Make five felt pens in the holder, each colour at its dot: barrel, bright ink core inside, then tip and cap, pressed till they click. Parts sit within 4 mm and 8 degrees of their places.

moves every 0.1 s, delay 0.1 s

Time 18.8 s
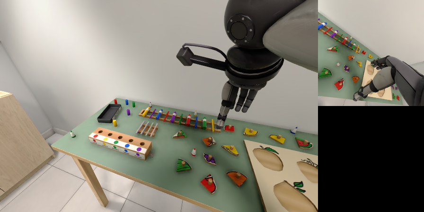C532 R542540304498600498568503573080t513490603i518589604m503590605r489590602e563520226 E542532

hold
R499498500
R499493500e500493500
R499486500e500486500
R500478500e500478500
R500471500e499474500
R500466500e497472500
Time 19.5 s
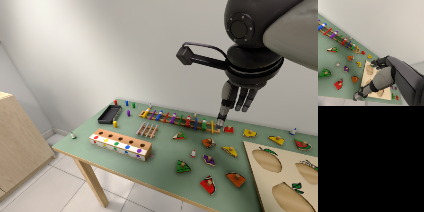C532 R542540304498600498568503573080t513490603i518589604m503590605r489590602e562519226 E542532

R499469500e498472501
R499470500e498472500
R499473500e500473500
R500473500e500473500
R499473500e500473500
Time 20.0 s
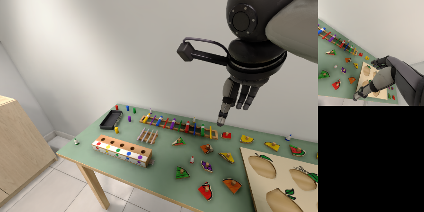C532 R542538304498600498568503573080t513490603i518589604m503590605r489590602e562518226 E542532

R500472500e500473500
R499472500e500473500
R499473500e500473500
R499473500e500473500
R499474501e501473500
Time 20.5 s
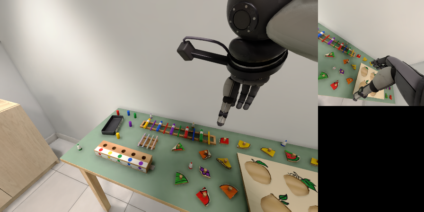C532 R542538304498600498568503573080t513490603i518589604m503590605r489590602e562518226 E542532

R500473501e501472500
R500475501e502472500
R500479500e503473499
R499486500e503481499
hold
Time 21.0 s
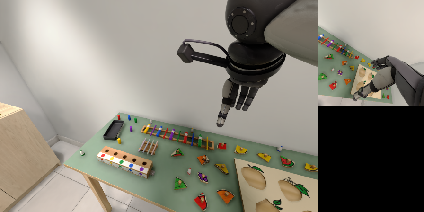C532 R542539304498600498568503573080t513490603i518589604m503590605r489590602e563519226 E542532

R499497500
hold
hold
B501501502
B502505509
B505512520
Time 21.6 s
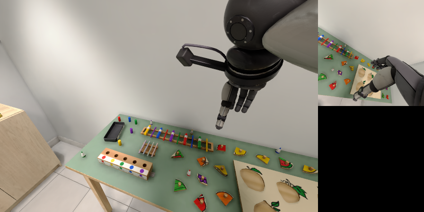C532 R542540304498600498568503573080t513490603i518589604m503590605r489590602e562520227 E542532

B507518531
B509524542
B511530551
B513535560
B514539567
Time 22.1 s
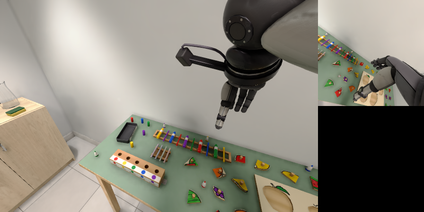C531 R541540305498600498568503573080t513490603i518589604m503590605r489590602e561520230 E542532

B515543574
B516546578
B517548582
B517550584
B517550585
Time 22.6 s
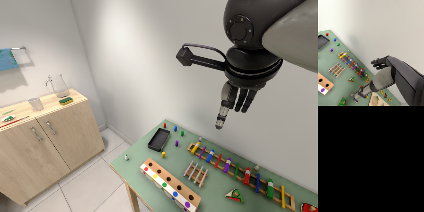C532 R541540304498600498568503573080t513490603i518589604m503590605r489590602e561520230 E542532

B516550584
B516548582
B516546579
R499499499 B515542574
B514539567
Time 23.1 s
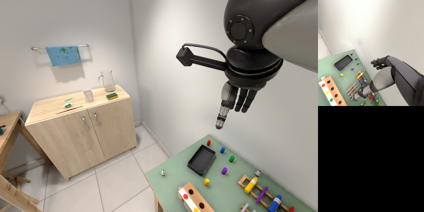C532 R542540304498600498568503573080t513490603i518589604m503590605r489590602e561520229 E542532

B512534559
B511529550
B509524541
B507518531
B504511520
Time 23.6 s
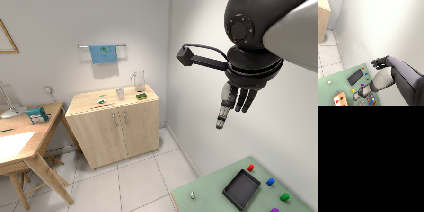C532 R542540304498600498568503573080t513490603i518589604m503590605r489590602e562520227 E542532

B502505509
hold
hold
hold
hold
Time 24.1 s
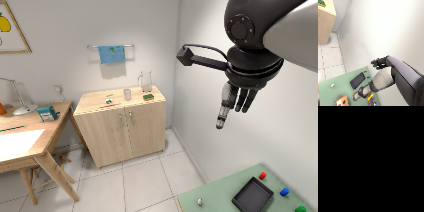C532 R542540304498600498568503573080t513490603i518589604m503590605r489590602e563520226 E542532

hold
E495501
E478506
E451514
E419524
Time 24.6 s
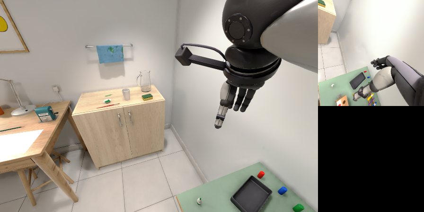C532 R538540306498600498565503576080t513490603i518589604m503590605r489590602e563520228 E540532

E388533
E362541
E344546
E333549
E332549
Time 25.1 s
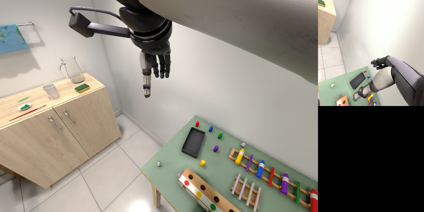C543 R485535314500600497509503600080t513490603i518589604m503590605r489590602e550515265 E504543

E339547
E356542
E380535
E411526
E445516
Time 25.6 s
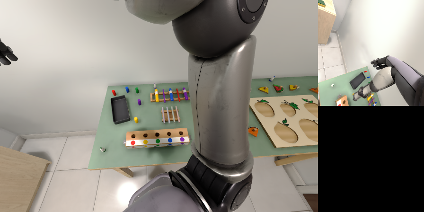C556 R430531280502600498437503577080t513490603i518589604m503590605r489590602e511511291 E460556

hold
hold
hold
hold
hold
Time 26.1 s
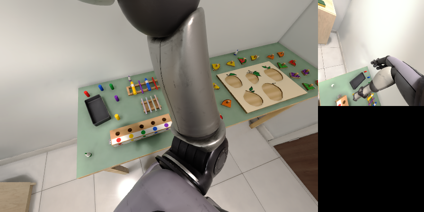C558 R424530270502600498427503568080t513490603i518589604m503590605r489590602e503510292 E452558

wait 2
Ri499500500m500496500r500499500
Ri498500500m500476497r500485501
Ri496500500m501455480r501459492
Ri496500500m502456466r502448467
Rm501474463r502463457
Rm501491476r502485467
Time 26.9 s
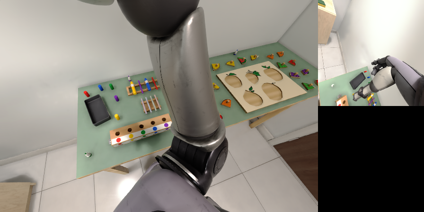C558 R424530270502600498427503568063t513490603i514589604m504541579r491539582e503510292 E452558

hold
Rr500499494
R500498499t500503501i500497501r500500495
R500490500t500511501i500488501
R501479503500501500500t500511501i500488501
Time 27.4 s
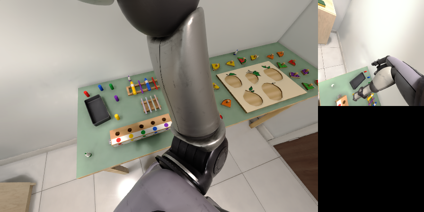C558 R424530270502600498427503568057t513491604i513586605m505537563r492533556e503510292 E452558

R505469516500507500500t500513500i500489500
R511466531500514500500t500511500i500490500
R517471548500521499500t500512500i500490500e507498500
R523478558501524499500t500512500i500490500e511500508
R527487564501526499500t501514498i501489498m500500499r500501499
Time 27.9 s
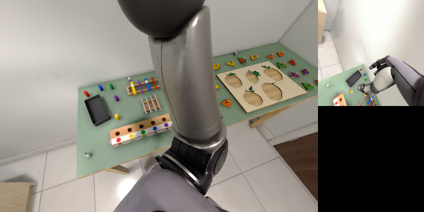C558 R428519281502600497438503578028t513510605i513566606m505537563r492533555e504508290 E452558

R529493565501525499500t500499500i500497500r500501500
R531498564501525499500t500501500i500495499
R533501563501524499500t501522494i502477493m500500498r500500499e521505520
R535504562501524499500t499501500i499502500m500500501r500500501e522506522
R536507562501524500500m500500501e522508522
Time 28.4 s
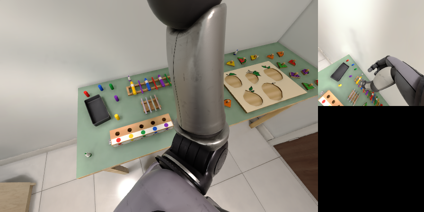C558 R440516307502600497469503595002t513527602i514548602m505537561r492534555e512510297 E452558

R538509560501524499500i499514503e523508521
R539511558501524499500t500495501e523509519
R541513556501524499500e523510519
R541515555500524499500e523509515
R543517554500524499500e524508511
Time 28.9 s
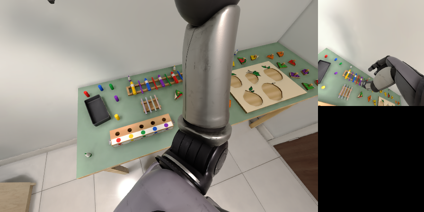C558 R456521331502600497502503600019t512517605i513561605m505537562r492534556e522514305 E452558

R544519553501524499500e524508511
R545521551501523499500e524511513
R546524549501523499500e523514515
R546527547501523499500e522516516
R546529544501523499500e522517516
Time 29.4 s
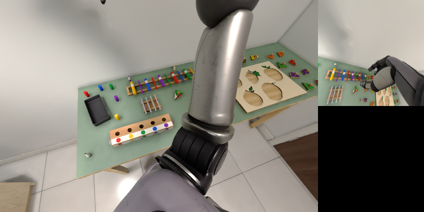C558 R474530353502600497534502594019t512517605i513562605m505537562r492534556e531518310 E452558

R546531542501523499500e522519515
R547534540501522500500
R547538538501522499500
R546541535500521499500
R545544532500521499500
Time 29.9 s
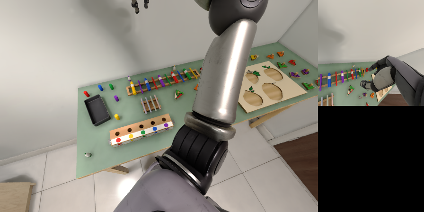C558 R493543370502600497562502578019t512517605i513562605m505537562r492534556e540526316 E452558

R543547529500520499500e521527514
R541551526501519500500
R540554524501518499500
R537557521501517499500
R534559518500516499500
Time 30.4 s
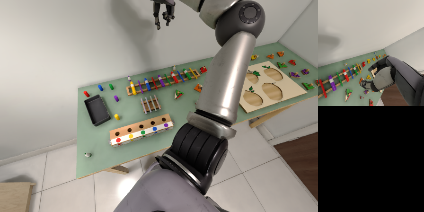C558 R511564381501600497581501559019t512517605i513562605m505537562r492534556e548537321 E452558

R530562515500515500500e515531509
R527564513500514500500e514531508
R524567510501512500500e511531509
R521567508501511499500e508527507
R517569506501509499500e505525506
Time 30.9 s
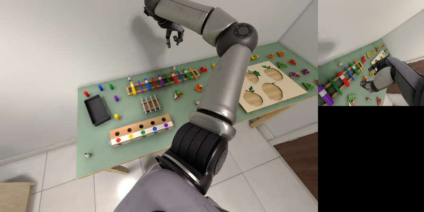C558 R522590388501600497591501541019t512517605i513562605m505537562r492534556e553549324 E452558

R514569504500508500500e500522507
R510567503500506500500e498519506
R507561501
R504548500
R502534500
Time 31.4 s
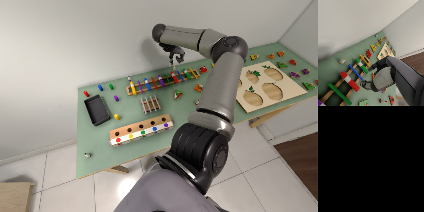C558 R528617389501600496595500532019t512517605i513562605m505537562r492534556e552556327 E452558

R501523499
R500518499
R500512499
hold
hold
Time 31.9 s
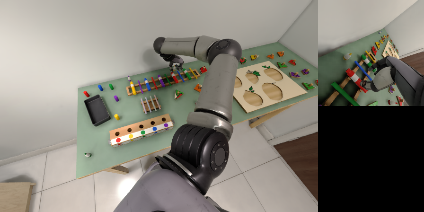C558 R528626389501600497595500532019t512517605i513562605m505537562r492534556e551557328 E452558

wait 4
R499498499
hold
hold
R497507499
R495516500t501503500i500497500
R495522500500499500500t500506499i500496499m500500499r500500499
